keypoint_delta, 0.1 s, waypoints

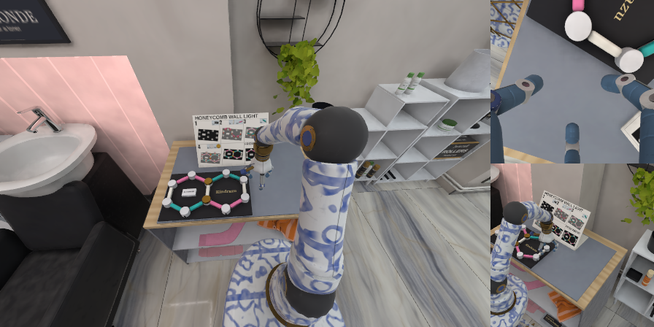R 67 611 465, 0 100 0, -8 0 100, 73, tips 0 -45 147, 39 22 147, -39 23 147. Base. Head -4 47. Camera 748, 0 73 68, 100 0 0

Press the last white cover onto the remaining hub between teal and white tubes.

R518499502499500505499500496t500500500i500500500m501500500 B499500500 E499500
